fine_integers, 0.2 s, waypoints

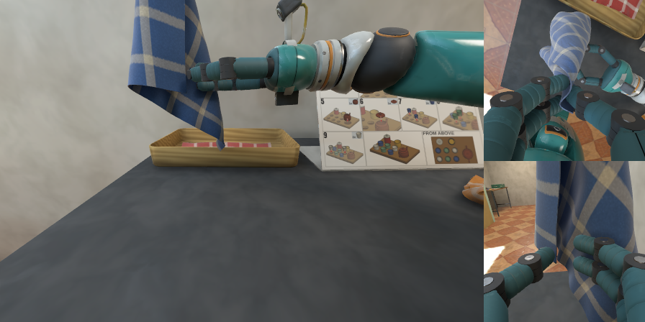R 450 53 997, 3 100 -6, 100 -3 -1, 17, tips 0 -18 146, 12 17 147, -12 16 147. L 457 92 1217, -3 -1 -100, 36 -93 0, 0, tips 0 9 147, 12 -4 147, -12 -4 148. Base. Head 0 23. Camera 192 0 975, 92 0 -39, 0 -100 0
44957,5346,99742,-12815,-12332,-11990,1720,0,-1796,14557,1152,1676,14699,-1151,1592,14710,45743,9185,121684,30820,5710,-443,0,0,875,14667,1151,-378,14722,-1152,-384,14781,0,0,0,-2,3993

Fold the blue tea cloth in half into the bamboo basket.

44789,5646,99743,-12643,-12483,-11933,1699,0,-1800,14552,1151,1686,14695,-1151,1603,14706,45743,9198,121681,30820,5708,-441,0,0,-544,14011,1151,630,14252,-1152,728,14271,1,18,-2,-2,4005
